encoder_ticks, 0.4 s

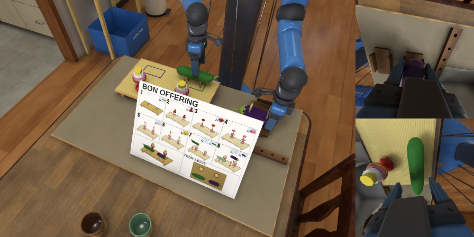R joints -31 -10 115 3 -99 114, 348 -46 884, 7 9 -99, -99 -11 -8, 73. L joints 14 2 90 2 -92 74, 437 296 809, 1 -4 -100, 100 -3 1, 55. Torso joints 755. Base. Camera 1095 247 1595, -53 -29 -80, -44 90 -3
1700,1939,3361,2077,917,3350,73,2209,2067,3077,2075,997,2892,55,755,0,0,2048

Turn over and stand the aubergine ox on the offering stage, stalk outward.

1751,1894,3426,2171,1003,3168,74,2245,1995,3175,2224,1059,2778,45,755,0,0,2048
